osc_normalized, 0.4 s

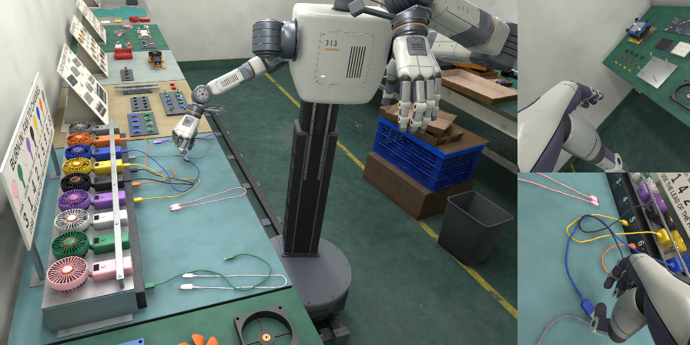R -14 -505 42, -2 -15 -99, 93 -37 4, 13, tips 18 27 106, 18 66 108, 6 43 74, -10 40 66, -21 39 60. L 607 -16 498, 0 0 -100, -100 0 0, 96, tips 15 12 123, 21 -106 124, 4 -106 125, -13 -107 122, -28 -104 102. Base. Camera 1285 -321 791, -84 6 -54, 4 100 5

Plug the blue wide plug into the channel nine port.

[-0.023, 0.003, -0.160, 0.138, -0.023, -0.372, 0.73, 0.000, 0.000, 0.000, 0.000, 0.000, 0.000, 0.000, 0.000, 0.000, 0.000, 0.000, 0.000, 0.000, 0.000, 0.000, 0.000, 0.000, 0.000, 0.000, 0.000, 0.000, -1.00, 0.000, 0.000, 0.000, 0.000, 0.000, 0.000, 0.000, 0.000, 0.000, 0.000, 0.000, 0.000, 0.000, 0.000, 0.000, 0.000, 0.000, 0.000]
